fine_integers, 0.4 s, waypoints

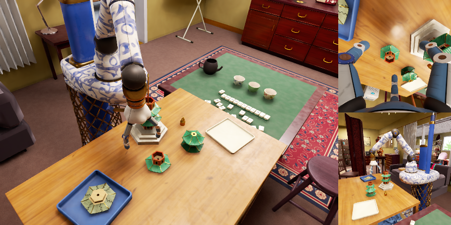R 474 -177 153, -2 6 -100, -17 98 7, 120, tips 0 -68 147, 59 34 147, -59 34 147. Base. Camera 930 -557 757, -49 59 -64, 73 68 5
47440,-17696,15259,2665,-31151,-1025,11964,0,-6809,14681,5853,3375,14705,-5881,3375,14702,0,0,0

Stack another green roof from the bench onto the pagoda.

53982,-17216,10258,284,-31374,778,12190,0,-6902,14690,5940,3476,14708,-5968,3477,14705,8,5,0
